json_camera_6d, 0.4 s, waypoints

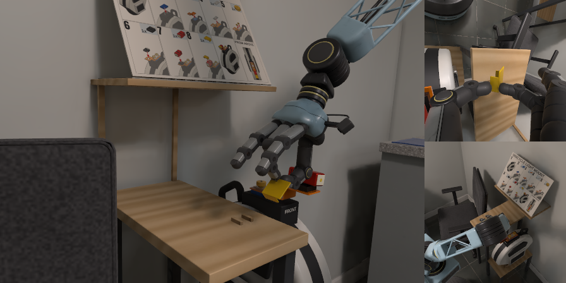R 131 79 641, -41 89 -20, -64 -44 -62, 12, tips 0 -19 158, 30 95 176, 0 17 160, -30 96 176. Base. Camera 1059, 3 -99 -15
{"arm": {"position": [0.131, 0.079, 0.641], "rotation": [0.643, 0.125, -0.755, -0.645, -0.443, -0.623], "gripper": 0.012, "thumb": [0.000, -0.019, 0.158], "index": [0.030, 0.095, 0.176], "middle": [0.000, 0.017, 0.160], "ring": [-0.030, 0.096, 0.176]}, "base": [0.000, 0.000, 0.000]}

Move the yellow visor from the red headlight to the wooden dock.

{"arm": {"position": [0.105, 0.117, 0.622], "rotation": [0.644, 0.124, -0.755, -0.606, -0.521, -0.602], "gripper": 0.000, "thumb": [0.000, -0.013, 0.155], "index": [0.030, 0.095, 0.176], "middle": [0.000, 0.008, 0.155], "ring": [-0.030, 0.097, 0.176]}, "base": [0.000, 0.000, 0.001]}
